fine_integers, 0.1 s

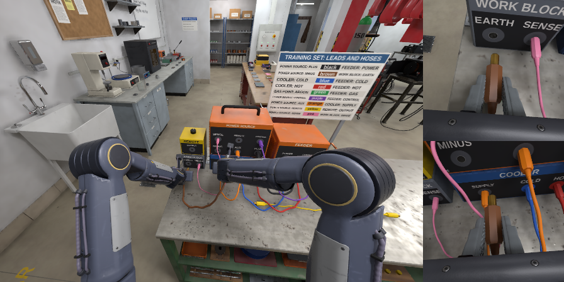R 578 -8 154, 71 0 -70, -1 -100 -1, 21. L 622 204 39, 71 -1 -71, 0 -100 1, 21. Base. Camera 61 9 691, 80 8 -59, 10 -100 0
57799,-786,15383,-28923,135,-12116,2112,62155,20390,3916,28942,-34,12016,2115,0,0,0

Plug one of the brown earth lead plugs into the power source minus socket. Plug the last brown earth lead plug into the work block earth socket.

61693,-36,15430,-28885,108,-12161,0,62112,20374,3967,28938,-38,12023,20,-9,-2,0
